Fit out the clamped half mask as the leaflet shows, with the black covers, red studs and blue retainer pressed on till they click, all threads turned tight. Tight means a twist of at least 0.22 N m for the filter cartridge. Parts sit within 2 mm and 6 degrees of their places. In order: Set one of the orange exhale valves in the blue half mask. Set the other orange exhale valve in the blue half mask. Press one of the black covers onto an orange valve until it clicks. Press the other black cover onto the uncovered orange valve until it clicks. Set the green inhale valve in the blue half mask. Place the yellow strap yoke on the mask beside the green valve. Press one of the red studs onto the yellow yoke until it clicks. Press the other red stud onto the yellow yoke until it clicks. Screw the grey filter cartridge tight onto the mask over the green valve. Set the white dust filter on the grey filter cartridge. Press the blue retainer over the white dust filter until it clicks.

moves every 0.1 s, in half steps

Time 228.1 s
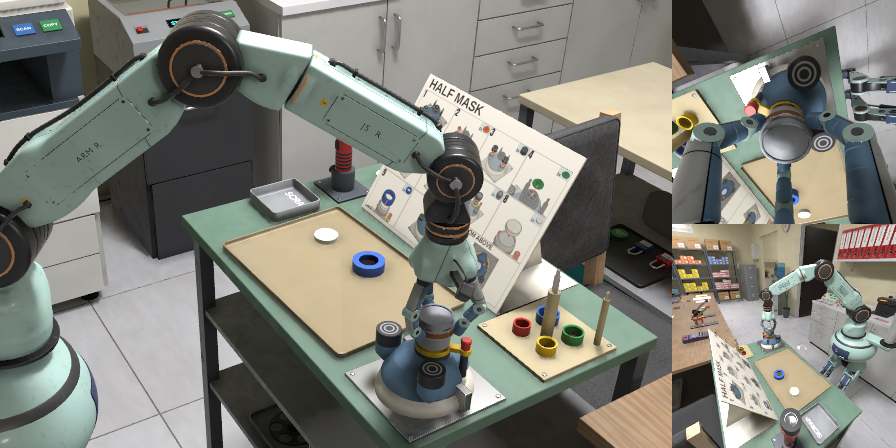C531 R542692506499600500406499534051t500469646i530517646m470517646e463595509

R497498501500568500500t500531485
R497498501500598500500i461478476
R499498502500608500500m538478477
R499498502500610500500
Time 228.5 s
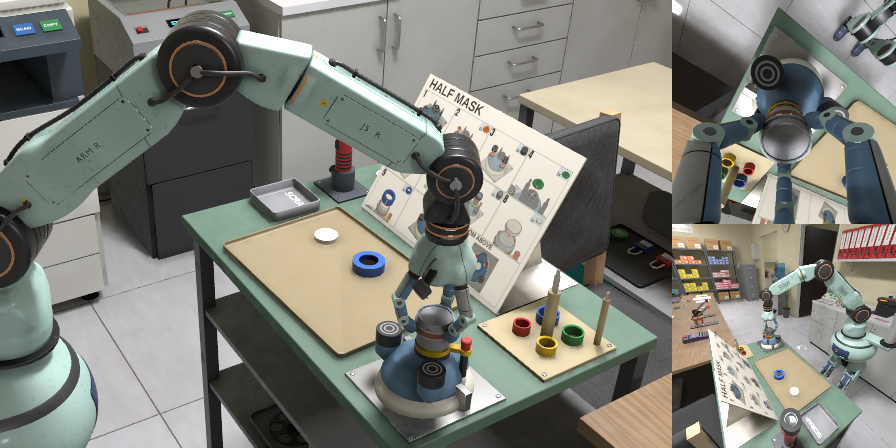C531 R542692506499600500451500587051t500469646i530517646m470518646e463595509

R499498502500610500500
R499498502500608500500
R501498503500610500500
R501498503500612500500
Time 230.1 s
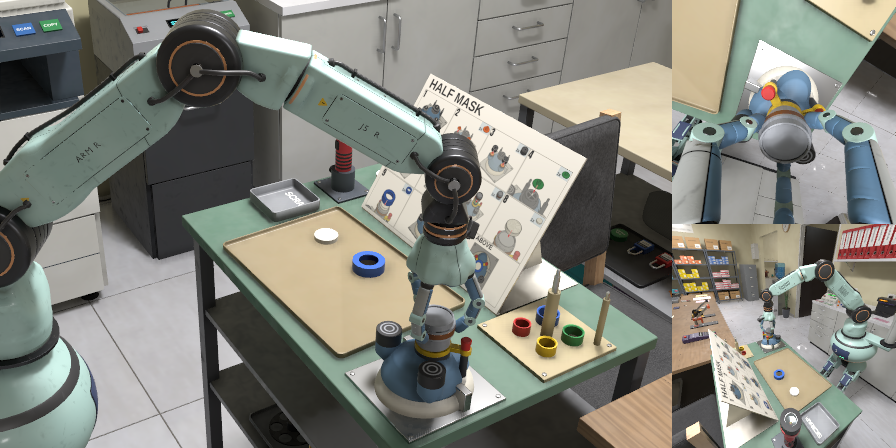C531 R541692507499600500536501407051t500468646i530517646m470517646e463595509

R503498497498610499500
R503498497500612500500
R501498496500610500500
R501498496498612499500
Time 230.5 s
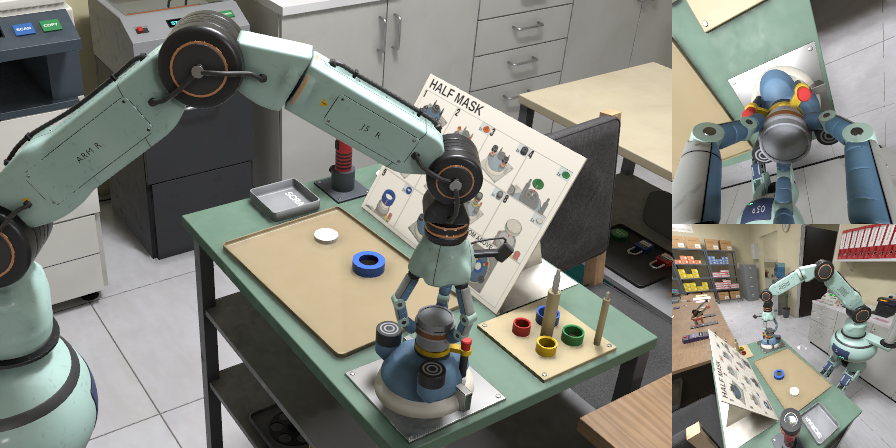C531 R542692507499600500456500410051t500468646i530517646m470517646e463595509

R501498496498610499500
R499498496501612498500
R499498497500612500500
R499498497500586500500t500517494i478488491m522489491
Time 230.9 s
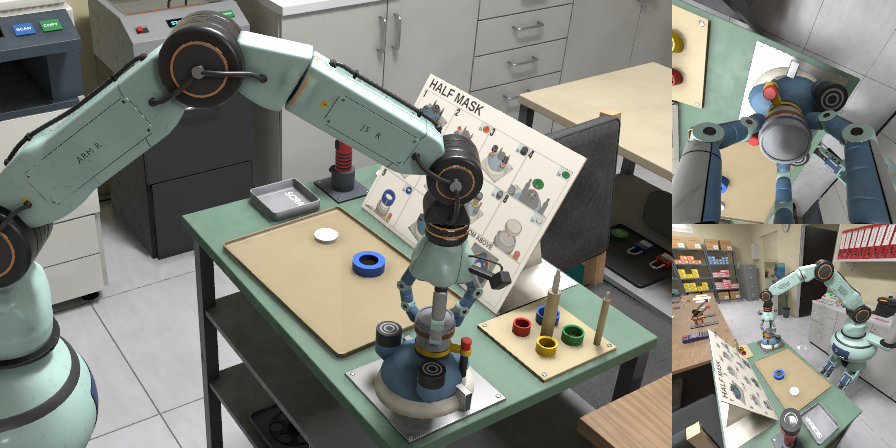C531 R542692507499600500407499462051t500468646i530517646m470517646e463595509

R499498497498542499500t500501500i499500500m500500501
Rt500498500i502501500m498501500
Rt500496500i503502500m497502500
Rt500492500i506504500m494504500
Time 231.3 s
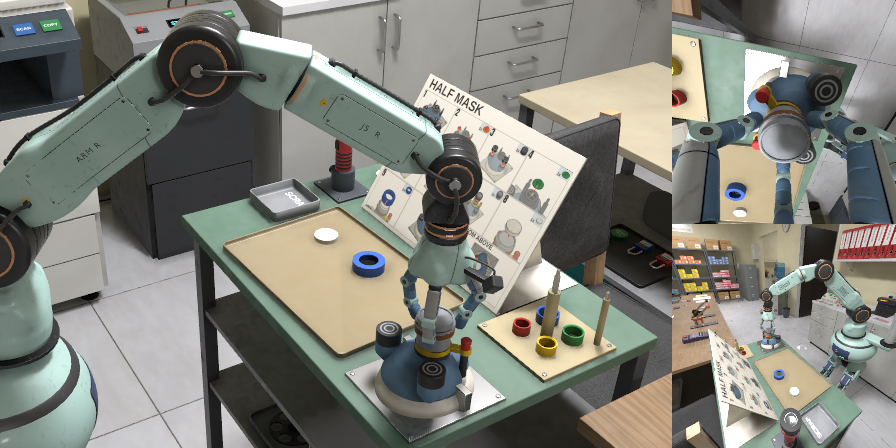C531 R542692506499600499402499480059t500464646i532519646m466518647e463595509

R500500500t500491500m494504500
Rt500495500i504502500m497502500
hold
R500500500500476500500m501500500
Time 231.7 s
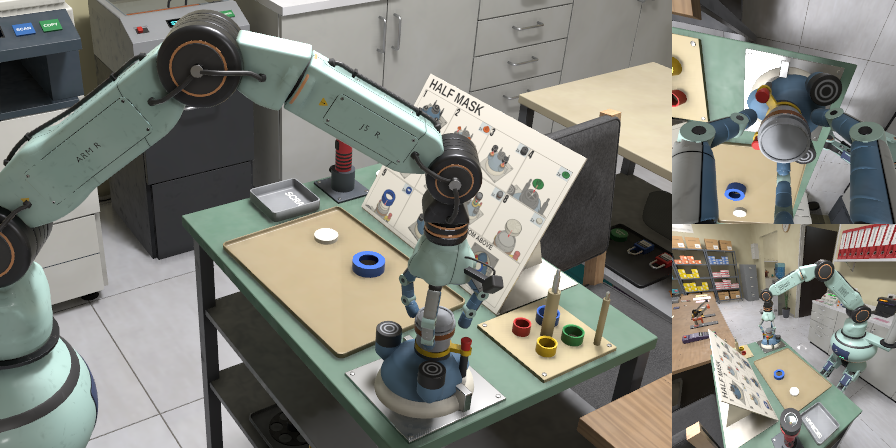C531 R542692506500600499402499480070t500457646i537521646m462521647e463595509

R500500500502432501500
R500500500502400501500
R500500500500390500500
R500500500500388500500
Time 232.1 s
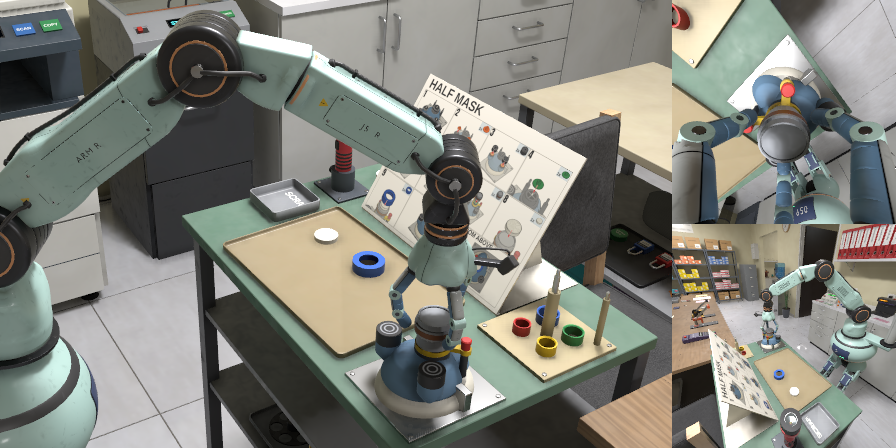C531 R542692506499600500442500418069t500457646i537521646m463521647e463595509

R500500500500388500500
R500500500500388500500
R500500500500392500500
R500500500500390500500
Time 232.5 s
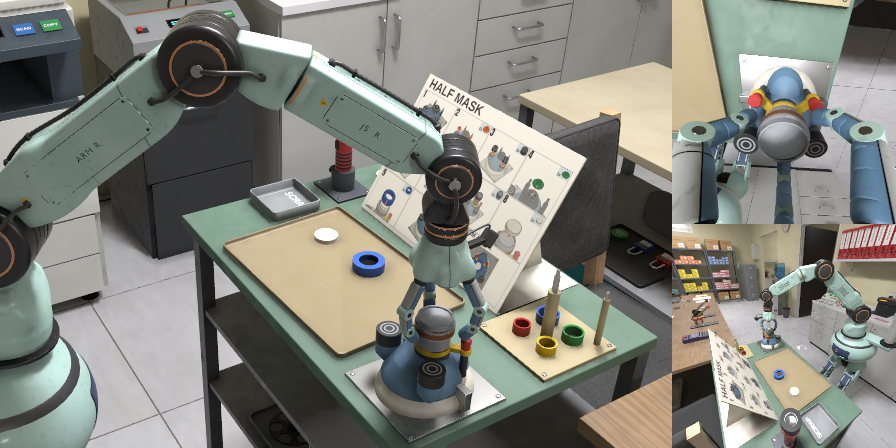C531 R542692506500600500511500401069t500457646i537521646m463521647e463595509

R500500500500388500500
R500500500500414500500
R500500500500458500500
hold
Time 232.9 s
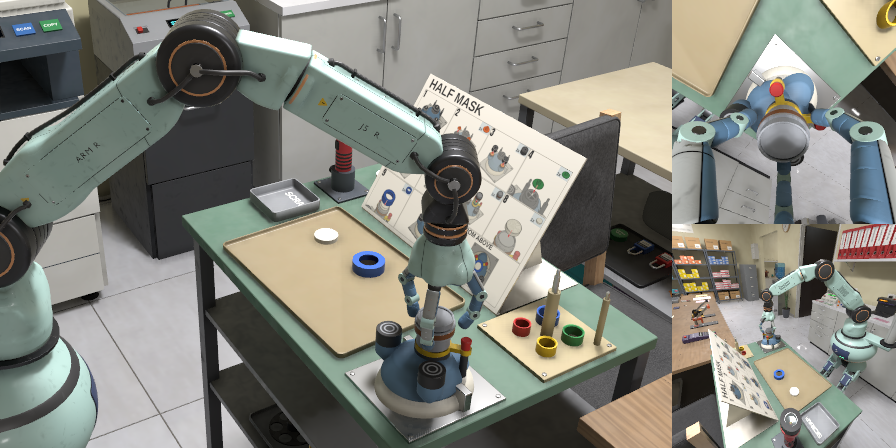C531 R542692506500600500566500425069t500457646i537521646m463521647e462595509

hold
Rt500505500i496498500m505498500
hold
Rt500505500i496498500m505497500
Rt500505500i496498500m504497500
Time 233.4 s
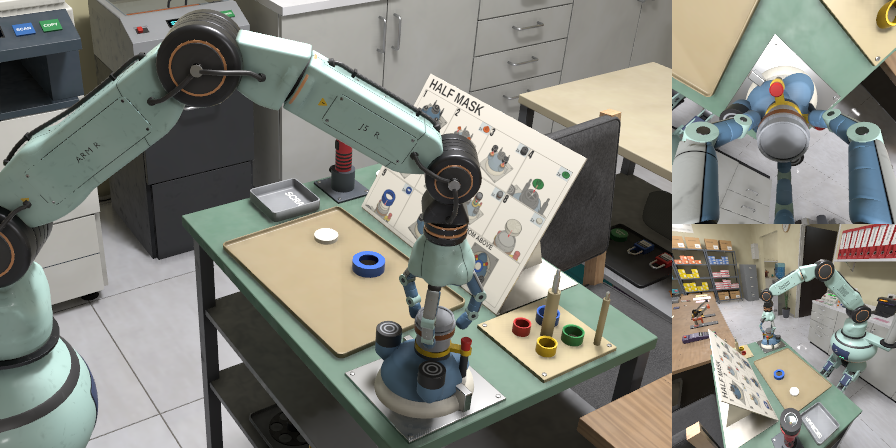C531 R542692506500600500566500425061t500462646i534520646m467519647e462595509

Rt500505500i496498500m505497500
Rt500499500i496498500m505497500
Rt500499500i496498500m500500499
Rt500502500i499499500m502498499
Rt500515496i484491494m517490493
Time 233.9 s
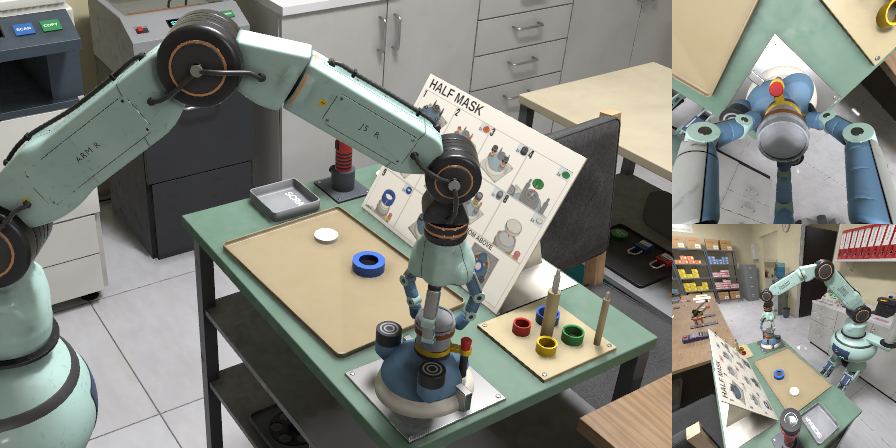C531 R542692506500600500566500424056t500463647i530517647m469518647e462595509

R500500500t500527490i470483485m532482484
R500500500500506500500t500534484i462478476m540477475
R500498500500542500500t500533485
R500498500500582500500i463479477
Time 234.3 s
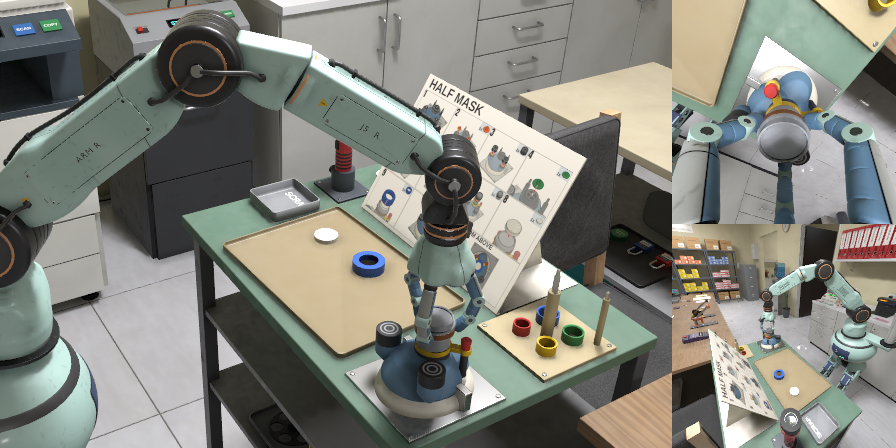C531 R542692506500600500547500412051t500466646i529516646m471518646e463595509

R501498498500600500500t500532486m538476476
R502498501500602500500
R502498501500602500500
R500498500500604500500
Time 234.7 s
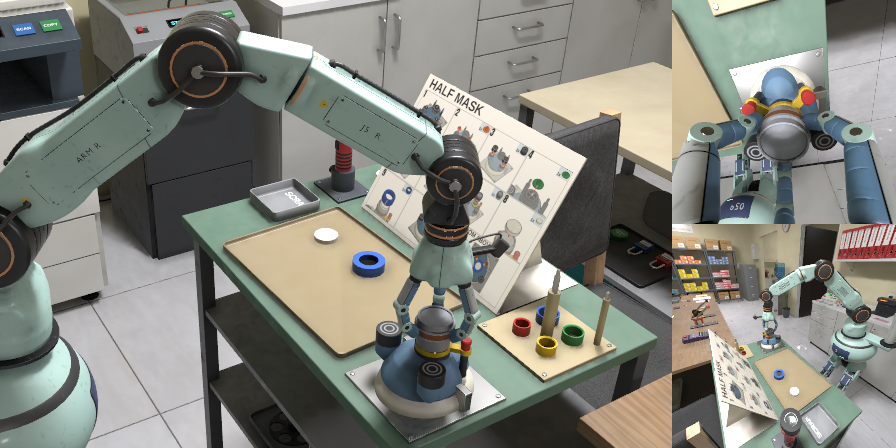C531 R542693506499600500473500404051t500466646i528517646m471518646e463595509

R500498500500604500500
R502498501500598500500
R502498501500562500500
Ri461481477m537474476
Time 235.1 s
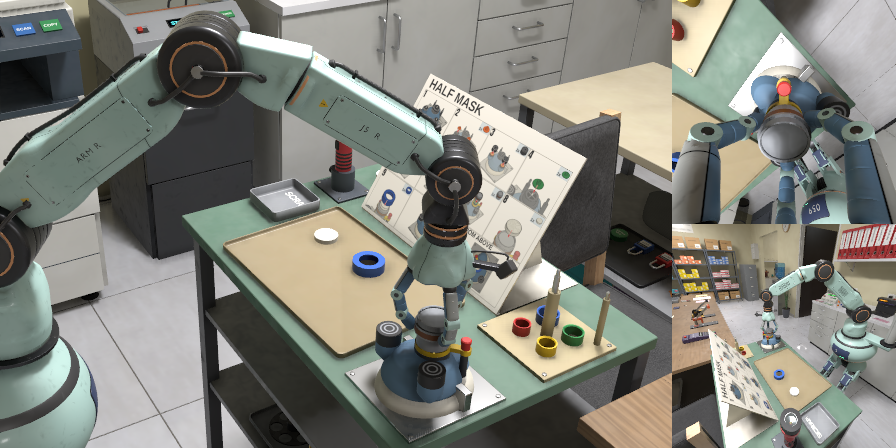C531 R541693507499600500426499433051t500467646i531514646m474521646e463596509

Ri460483478m534472477
Ri459484477
Rt500524490i468485485m527477484
Rt500508498i488495497m510492497
Rt500499500i501500500m499501500
Rt500497500i502501500m498501500
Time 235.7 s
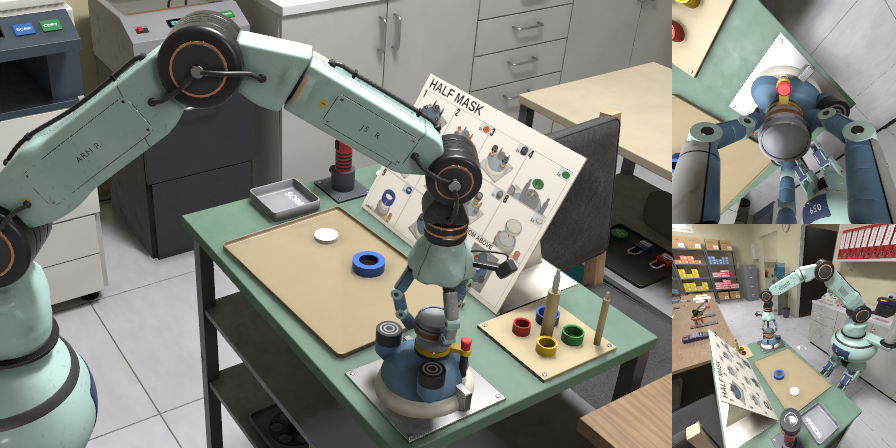C531 R542692507499600500426499433054t500466646i532515646m473522647e463595509

Rt500495500i504502500m497502500
Rt500492500i506505500m493501500
Rt500494500i504505500m492500499
Ri502504500m493498500
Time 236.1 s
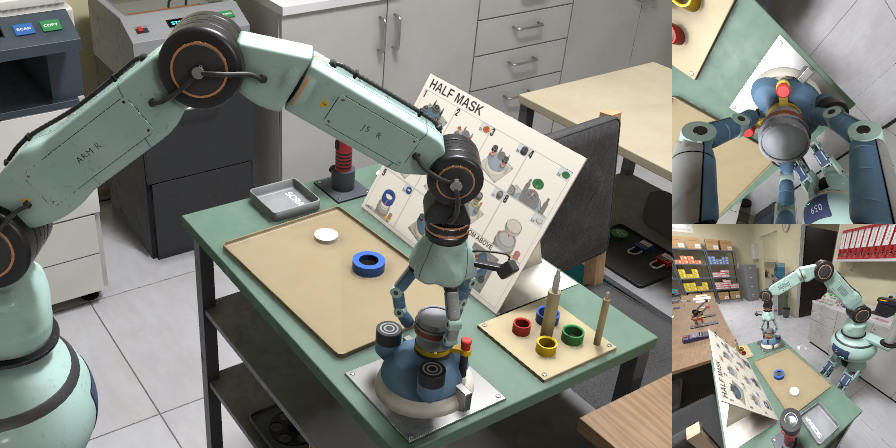C531 R542692506499600500426499433065t500459646i536518646m467524647e463596509

Rm497498500
Ri500501500
hold
hold
R500484500
